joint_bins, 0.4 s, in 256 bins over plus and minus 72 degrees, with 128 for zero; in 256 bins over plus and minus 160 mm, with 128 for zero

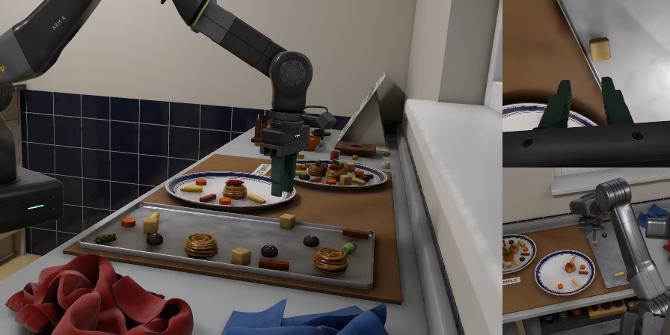R joints -40 54 65 0 60 35, 570 344 82, 0 1 -100, 8 -100 -1, 32. Torso joints 476. Base. Camera 1138 -518 356, -59 78 -22, 79 61 6

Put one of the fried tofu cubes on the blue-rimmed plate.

132 132 123 128 129 116 74 128 128 128 128
